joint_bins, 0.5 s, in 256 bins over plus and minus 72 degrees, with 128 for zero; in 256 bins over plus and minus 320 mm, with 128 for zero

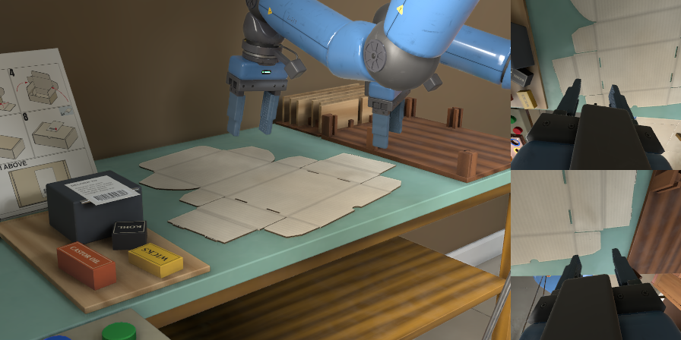R joints -9 4 100 -12 -100 -2, 480 -197 106, 10 -19 -98, 14 -97 21, 60. L joints -17 26 79 -5 -97 -3, 603 72 153, 16 4 -99, -33 -94 -9, 54. Torso joints 713. Base. Camera -181 964 466, 62 -72 -32, -76 -65 0

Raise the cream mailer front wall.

131 155 75 101 176 99 0 147 131 93 132 183 71 1 128 128 128 128
